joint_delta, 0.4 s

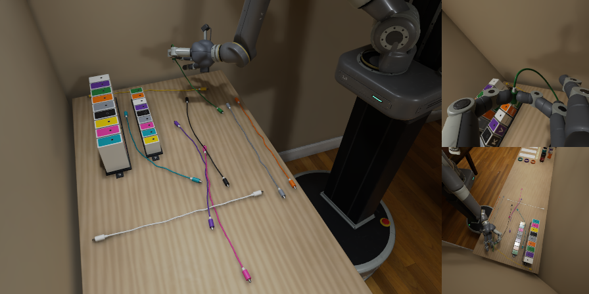R joints 52 48 5 119 25 -74 142, 525 -535 191, 60 -76 -24, -72 -38 -57, 5, tips 0 -17 157, 30 95 176, 0 11 159, -30 96 176. Torso joints 835. Base. Camera 929 532 813, -35 -62 -70, -87 50 0

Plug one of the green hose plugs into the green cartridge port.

R460625492359549390444495t500520488i500500500m500468476r500500500 B500500500
